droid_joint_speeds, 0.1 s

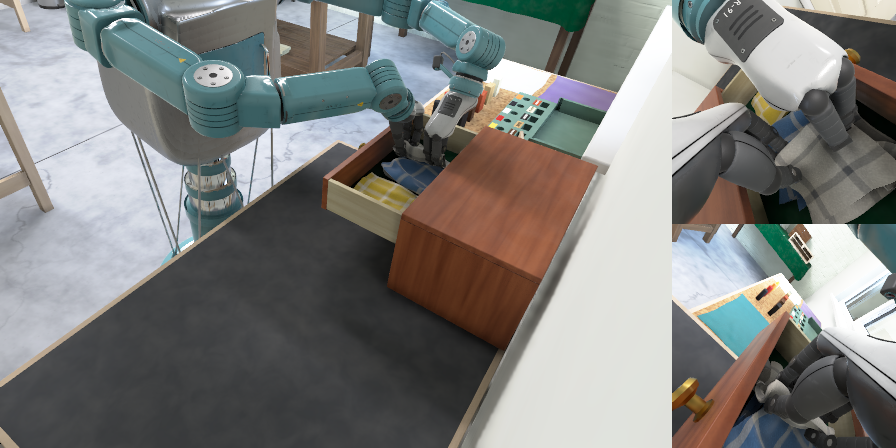R joints 90 5 -83 66 103 -52 -42, 538 117 153, 10 14 -99, -5 99 13, 3, tips 14 31 125, 19 49 125, 4 48 126. L joints 95 21 -84 55 107 -73 -59, 612 119 154, 5 14 -99, -3 99 14, 0, tips 16 -38 125, 21 -56 126, 4 -49 126. Torso joints 275. Base. Camera 926 -669 687, -43 61 -67, 78 62 6

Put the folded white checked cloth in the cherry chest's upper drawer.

[-0.01, 0.02, 0.00, 0.03, -0.01, 0.01, 0.01, 1.00, -0.006, -0.042, 0.011, 0.001, 0.048, 0.017, -0.004, 0.050, 0.014, -0.01, -0.02, 0.02, -0.06, 0.03, -0.02, -0.04, 1.00, -0.010, 0.058, 0.019, 0.004, -0.047, 0.017, -0.005, -0.056, 0.015, 0.000, 0.000, 0.000, 0.00]
